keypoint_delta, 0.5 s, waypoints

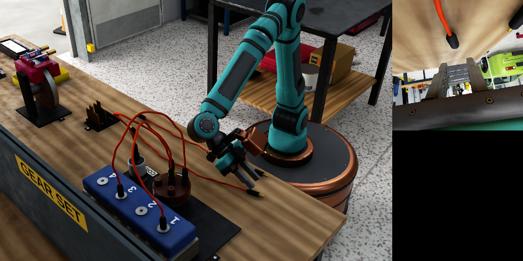R 169 871 962, 68 63 -37, 48 0 88, 30. Camera 929, 0 58 82, 100 1 0

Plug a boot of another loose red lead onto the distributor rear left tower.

R501541501499500499499501499
